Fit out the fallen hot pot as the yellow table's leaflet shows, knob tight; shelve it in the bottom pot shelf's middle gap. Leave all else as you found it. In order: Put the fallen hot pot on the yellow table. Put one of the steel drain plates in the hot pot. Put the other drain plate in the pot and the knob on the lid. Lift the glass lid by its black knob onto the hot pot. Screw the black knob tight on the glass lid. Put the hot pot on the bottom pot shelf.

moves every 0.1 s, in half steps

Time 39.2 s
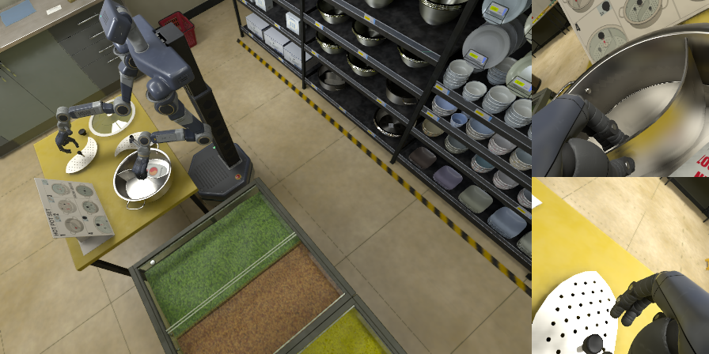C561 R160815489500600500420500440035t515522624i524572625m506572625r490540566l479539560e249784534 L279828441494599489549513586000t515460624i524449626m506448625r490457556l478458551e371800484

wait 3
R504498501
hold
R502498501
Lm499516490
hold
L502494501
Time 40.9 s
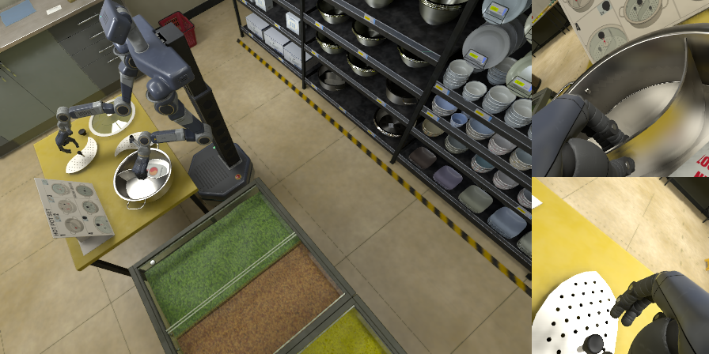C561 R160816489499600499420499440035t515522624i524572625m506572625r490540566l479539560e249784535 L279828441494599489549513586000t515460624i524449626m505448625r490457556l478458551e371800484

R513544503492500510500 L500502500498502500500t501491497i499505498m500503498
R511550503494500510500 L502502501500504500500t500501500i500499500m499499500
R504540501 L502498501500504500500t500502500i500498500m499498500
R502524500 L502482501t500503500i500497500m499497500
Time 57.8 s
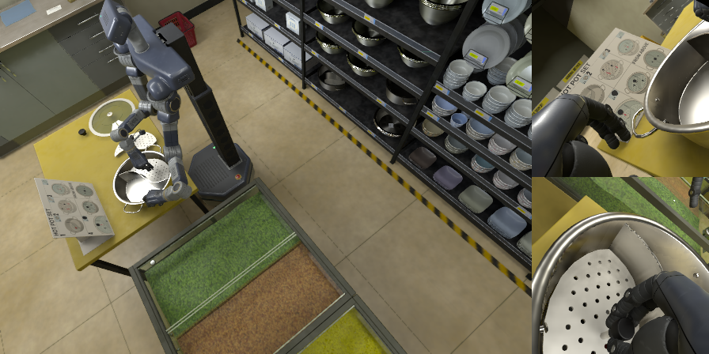C561 R285825454496600508556508417005t513537623i525558625m506556624r490543556l478541551e280799541 L314808389452587487588546487036t515479624i524428625m506428625r490460566l479461560e333796454

R498510499492502500500m500493497
R498516500491502498500t502515495
R498514500494500500500
R499510502
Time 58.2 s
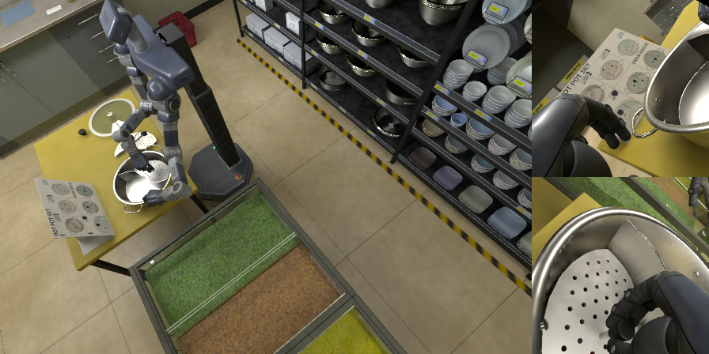C561 R285828454497600503555504417005t513537623i524558625m506556624r490543556l478541551e281800544 L314808389452587487588546487036t515479624i524428625m506428625r490460566l479461560e333796454

R500504502
hold
Rt503515495m500495498
Rt503514495i497490496m500495497
R500498502
hold
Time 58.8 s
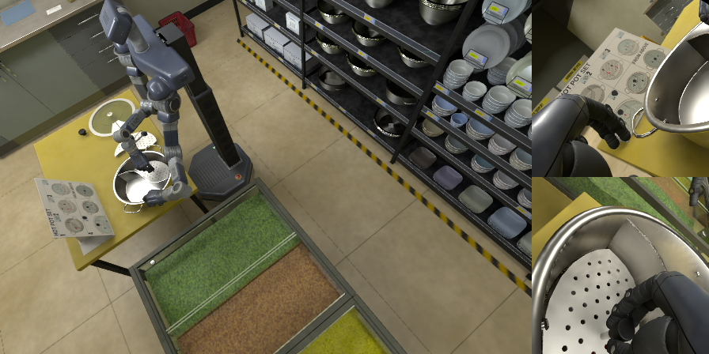C561 R285829454497600503555504417005t513537623i524558625m505556624r490543556l478541551e281800544 L314808389452587487588546487036t515479624i524428625m506428625r490460566l479461560e333796454

hold
hold
hold
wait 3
R500500502500502500500t502510497i499493498m500497499
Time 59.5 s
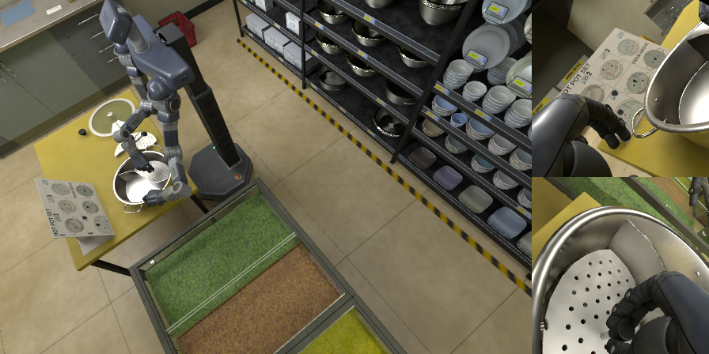C561 R285829454497600503555504417005t513537623i524558625m505556624r490543556l478541551e281800544 L314808389452587487588546487036t515479624i524428625m506428625r490460566l479461560e333796454

R500502502500504500500t501503499i500498499m500499499
Rt500499500i500501500m500501500
R499502504500502500500t500498500i499502500m500502500
R499500504500502500500t500497500i499503500m500504500
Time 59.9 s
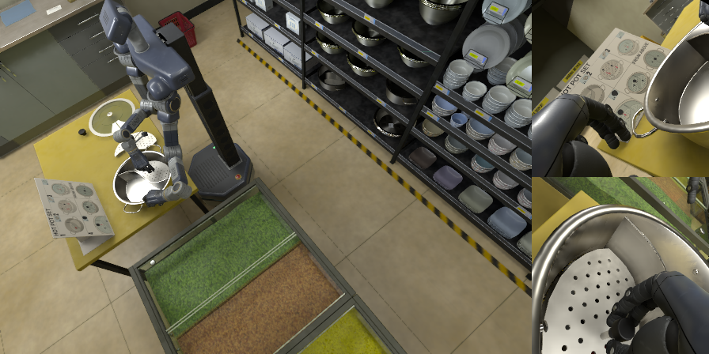C561 R285829454497600503553504416009t513535623i524561625m505557624r490543556l478541551e281800545 L314808389452587487588546487036t515479624i524428625m506428625r490460566l479461560e333796454

R500500502500504500500t500495500i500504500m500506501
Rt501486501i500514500m500517501r500499502l501498503
R501494504500502500500t501479501i500522500m501523501r500498506l501498505
R501470504500500500500t501479501i500520500m501521501r500499505l500499504
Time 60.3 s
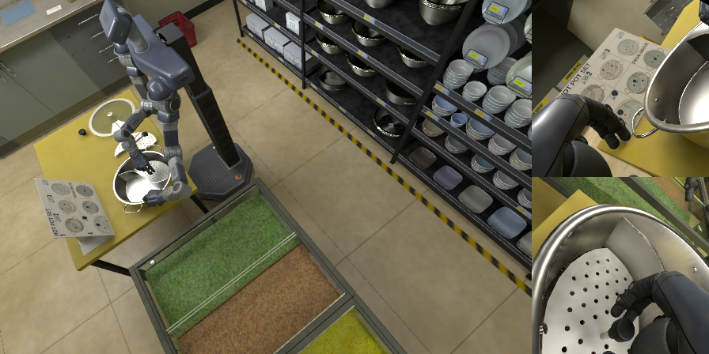C561 R285829454497600503552504415036t514522624i524574625m505573625r490542558l479540553e282800545 L314808389452587487588546487036t515479624i524428625m506428625r490460566l479461560e333796454

R499442504500498500500i500511500r500497504l500499502
R482422511500502500500r500498503l500500502
R463418524500508500500t501498500r500499503 L498498507
R437442538498520499500r500500502 L486498526501502496500e513514528
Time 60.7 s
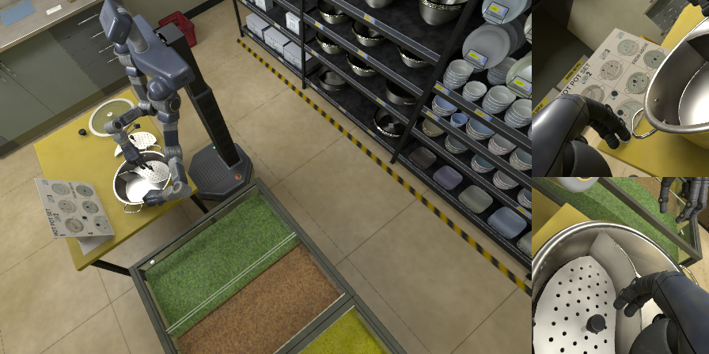C561 R281814456497600503550504413061t515509625i524585625m506585625r490539563l478539557e279798541 L314808389452587487588546487036t515479624i524428625m506428625r490460566l479461560e333796455

R418476551498530499500r500500502l500500502 L474498552502502493500e530524554
R408496560500534498500r500500502 L461498576502502491500e535528576
R405500559500536498500 L450496589502502491500e536524586
R405502557498536500500r500501501l501500501 L447498594504504491500
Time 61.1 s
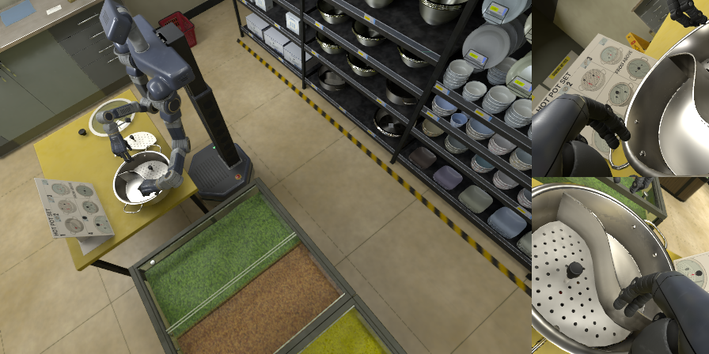C561 R259811469499600502524502403061t515509625i524585625m506585625r490539566l478539559e280801548 L304808406459591490591540486036t515479624i524428625m506428625r490460566l479461560e340801470

R407502556498534500500l501500501 L447498594504504491500
R407502556500532500500 L447498594503504489500
R407502556500532500500 L449498593503502489500
R409504556498532500500 L449500593504502491500
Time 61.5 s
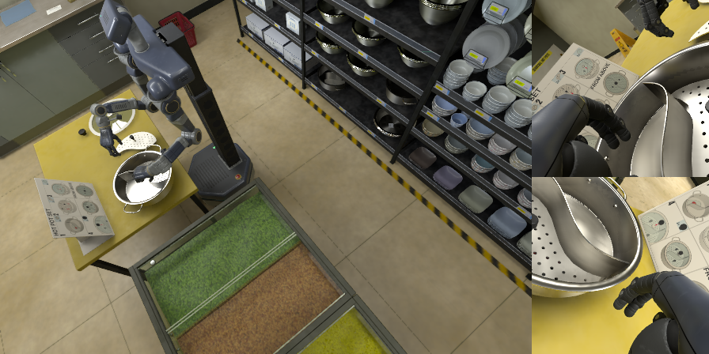C561 R238811481500600501499501400061t515509625i524585625m506585625r490540566l479539559e280801552 L293808427467594493594532485036t515479624i524428625m506428625r490460566l479461560e352803485

R409506556498530500500 L449500593504504491500
R409506556500528500500 L449498593503504489500
R407506556500526502500 L447498594501504489500
R407508556500524502500 L447498592501504489500
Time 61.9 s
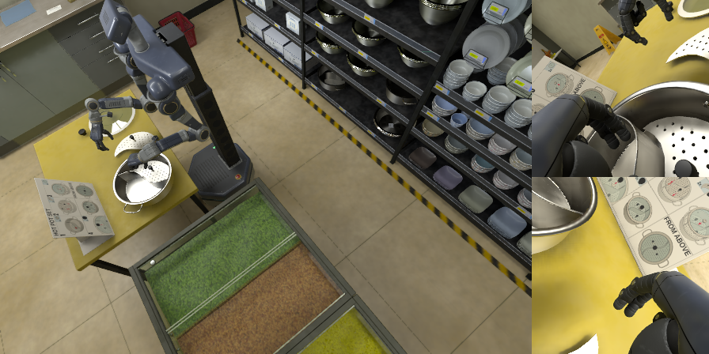C561 R220813491500600500480500402061t515509625i524585625m506585625r490540566l479539559e277801552 L283808445474597496595525483036t515479624i524428625m506428625r490460566l479461560e363801490

R409508556500524500500 L449498591504504491500
R409508556500524500500 L449498593504504491500
R409508556500522502500 L449498593503504489500
R409510556500520502500 L449498593503504489500
